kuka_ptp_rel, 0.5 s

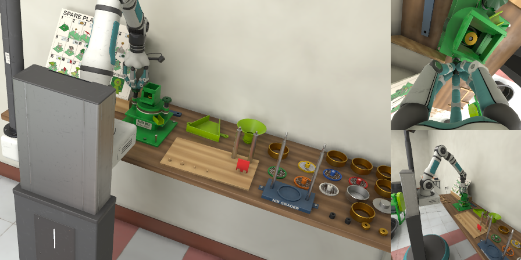R joints -10 21 112 -3 48 -139, 540 75 173, 0 -4 -100, -87 48 -2, 14, tips 0 -15 147, 14 -5 147, 9 12 146, -9 12 147, -14 -5 147. Torso joints 703. Base. Camera -1106 -655 1119, 82 22 -53, 34 -93 13

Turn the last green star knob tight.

PTP_REL {A1 -0.07, A2 1.37, A3 0.28, A4 -0.15, A5 -1.46, A6 -20.94}
GRIP(14.5)
